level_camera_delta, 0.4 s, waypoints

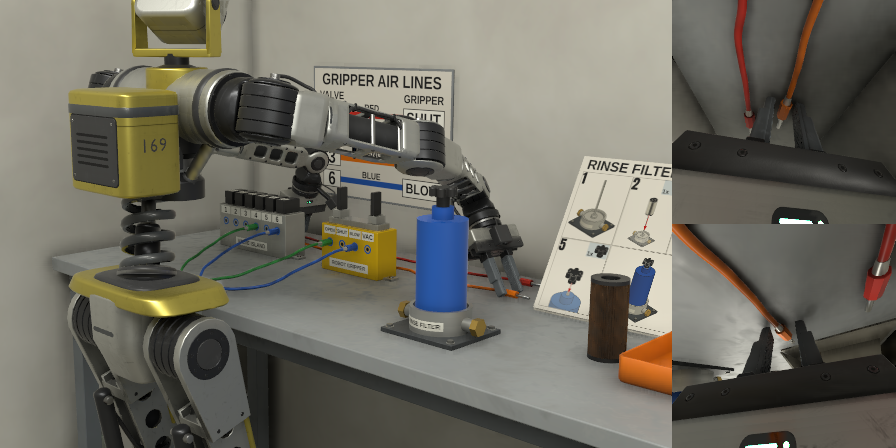R 326 460 1785, 29 82 -49, 86 0 51, 29. L -99 460 2273, -22 94 25, -76 0 -65, 24. Base. Camera 475, 0 18 98, 100 0 0

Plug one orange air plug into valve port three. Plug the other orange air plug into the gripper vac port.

R500500500500500500471 L500500500500500501476 B500500500
